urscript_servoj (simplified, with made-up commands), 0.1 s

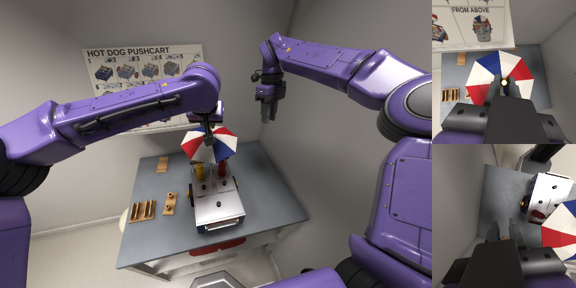R joints 142 28 36 67 92 128 -51, 536 -301 421, -20 -8 -98, -38 92 0, 24. L joints 119 11 91 88 -65 -97 94, 531 -76 433, 56 -15 -81, -25 -97 1, 18. Torso joints 814. Base. Head -12 43. Camera 131 -17 715, 72 -15 -68, -21 -98 0
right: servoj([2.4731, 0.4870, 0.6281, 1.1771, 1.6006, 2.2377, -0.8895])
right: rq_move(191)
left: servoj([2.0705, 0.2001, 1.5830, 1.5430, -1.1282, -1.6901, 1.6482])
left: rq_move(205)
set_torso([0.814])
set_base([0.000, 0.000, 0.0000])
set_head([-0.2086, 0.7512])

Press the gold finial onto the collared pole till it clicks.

right: servoj([2.4748, 0.4874, 0.6282, 1.1787, 1.6005, 2.2379, -0.8887])
left: servoj([2.0712, 0.2021, 1.5814, 1.5427, -1.1282, -1.6878, 1.6448])
left: rq_move(255)
